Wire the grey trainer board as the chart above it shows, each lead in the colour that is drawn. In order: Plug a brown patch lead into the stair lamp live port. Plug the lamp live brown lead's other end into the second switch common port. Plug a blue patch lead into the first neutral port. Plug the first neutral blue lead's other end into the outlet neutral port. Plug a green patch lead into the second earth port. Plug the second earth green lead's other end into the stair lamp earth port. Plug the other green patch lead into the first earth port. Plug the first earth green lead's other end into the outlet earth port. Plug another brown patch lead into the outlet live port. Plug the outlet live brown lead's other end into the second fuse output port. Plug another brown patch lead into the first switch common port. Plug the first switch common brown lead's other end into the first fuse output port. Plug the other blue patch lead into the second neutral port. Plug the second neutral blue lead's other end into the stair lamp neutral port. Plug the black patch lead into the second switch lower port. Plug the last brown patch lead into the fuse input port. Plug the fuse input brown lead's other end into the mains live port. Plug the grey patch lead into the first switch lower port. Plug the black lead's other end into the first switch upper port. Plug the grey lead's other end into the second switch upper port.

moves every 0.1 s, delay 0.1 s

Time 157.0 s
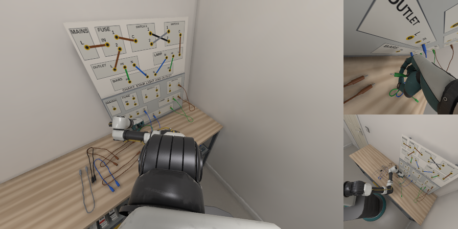C542 R443665389527596500522494597000t514535606i520556608m507545562r490543556l478542551e499614330 E416543

R504508509518520515500
R505507510517520515500
R506506511518519516500
R506505511518518516500
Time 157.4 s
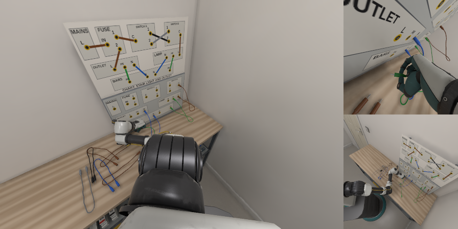C542 R444668393509598518549480585000t514535606i520556608m507545562r490543556l478542551e499617327 E416543

R506505510519517516500
R505504510518515516500
R503503510516513514500
R501501512513510511500
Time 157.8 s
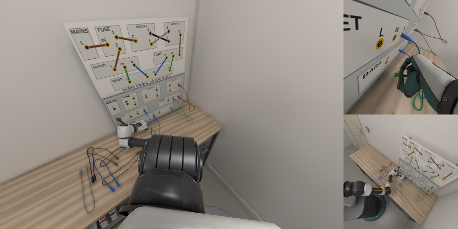C542 R445670399496592539571475566000t514535606i520556608m507545562r490543556l478542551e499619324 E416543

R498499514511506507500
R497498513508503504500
hold
hold
